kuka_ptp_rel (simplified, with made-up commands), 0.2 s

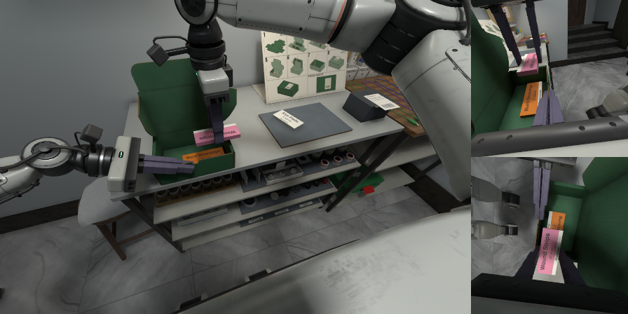R joints 106 22 -92 85 104 -96 -26, 483 -80 119, 0 -1 -100, 100 -1 0, 48. L joints 76 51 -89 104 -44 40 -69, 440 13 54, -2 -89 -45, -100 2 0, 3. Torso joints 221. Base. Head -18 49. Camera 144 -24 407, 62 -20 -76, -31 -95 0

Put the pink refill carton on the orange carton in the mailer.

R: PTP_REL {A1 -2.45, A2 -6.05, A3 -0.82, A4 -4.80, A5 -1.70, A6 2.14, A7 0.91}
R: GRIP(38.1)
L: PTP_REL {A1 0.03, A2 -0.05, A3 -0.03, A4 -0.04, A5 -0.02, A6 -0.01, A7 0.05}
L: GRIP(0.0)
